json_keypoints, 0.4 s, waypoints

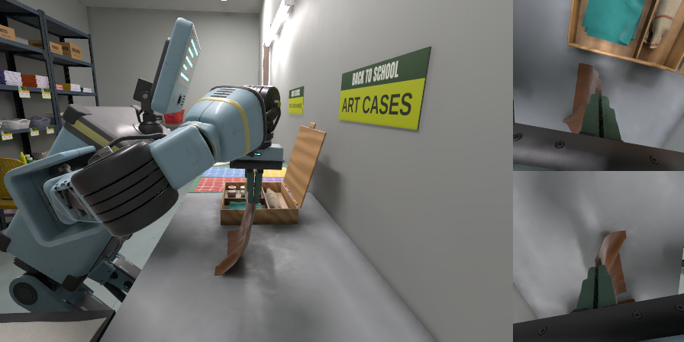R 473 -216 198, -4 6 -100, -99 -11 3, 2. L 449 7 196, -3 -3 -100, 99 11 -3, 2. Base. Camera 495 -791 398, -3 97 -23, 100 3 2
{"right": {"points": [478.0, -223.3, 317.7, 484.3, -214.8, 197.7, 462.1, -217.1, 198.4]}, "left": {"points": [452.8, 10.8, 316.3, 460.5, 8.6, 196.1, 438.3, 6.1, 196.8]}, "base": [0.0, 0.0, 0.000]}

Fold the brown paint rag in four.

{"right": {"points": [503.5, -222.7, 297.8, 513.1, -214.2, 178.1, 493.2, -215.8, 178.0]}, "left": {"points": [478.9, 10.6, 296.4, 489.3, 9.3, 176.5, 469.4, 7.3, 176.4]}, "base": [0.1, 0.2, 0.000]}
